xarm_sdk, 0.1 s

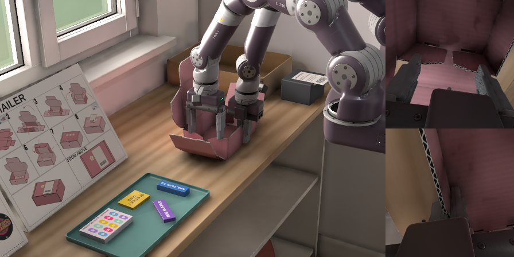R 417 -28 19, 4 0 -100, 100 -1 4, 7. L 484 90 80, 1 0 -100, -100 0 -1, 79. Base. Camera -238 1553 877, 42 -80 -44, -89 -45 -2
right.set_servo_cartesian([417.1, -27.6, 19.2, 177.6, -0.3, 89.7])
right.set_gripper_position(63)
left.set_servo_cartesian([483.9, 90.0, 79.9, -179.4, -0.2, -90.1])
left.set_gripper_position(710)
base.move(0.0, 0.0, 0.0)

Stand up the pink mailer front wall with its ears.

right.set_servo_cartesian([417.1, -27.9, 11.9, 178.1, -0.3, 89.4])
right.set_gripper_position(4)
left.set_servo_cartesian([479.1, 91.0, 69.1, -180.4, -0.1, -90.2])
left.set_gripper_position(722)
base.move(-0.1, 0.0, 0.0)
